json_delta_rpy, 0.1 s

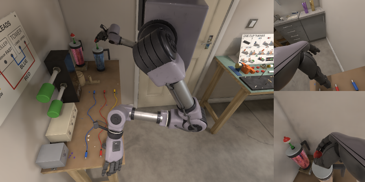R 545 -458 290, 71 22 -67, 30 -95 1, 24, tips 15 27 124, 22 65 125, 5 67 126, -12 43 56, -28 40 51. L 196 374 145, 38 4 -92, 42 -90 14, 96, tips 15 12 123, 26 -105 124, 5 -106 125, -16 -106 122, -40 -102 103. Base. Camera 28 593 813, 11 -71 -70, -98 -19 3

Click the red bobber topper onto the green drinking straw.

{"right": {"grip": 0.10}}
